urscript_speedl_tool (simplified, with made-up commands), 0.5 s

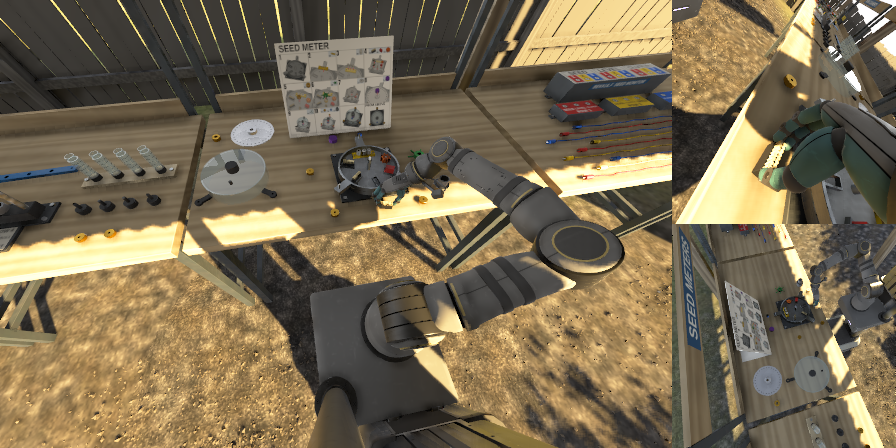R 159 559 428, -3 100 0, -100 -3 4, 32, tips 13 16 104, 20 61 105, 5 61 105. Base. Head -10 58. Camera 586, 0 85 53, 100 0 0

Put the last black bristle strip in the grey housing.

speedl(in_tool([-0.112, -0.033, -0.111, 0.00, -0.03, 1.27]), a=5)
rq_move(200)
set_thumb([0.000, 0.000, 0.000])
set_index([0.000, 0.000, 0.000])
set_middle([0.000, 0.000, 0.000])
set_base([0.000, 0.000, 0.000])
set_head([0.00, 0.00])
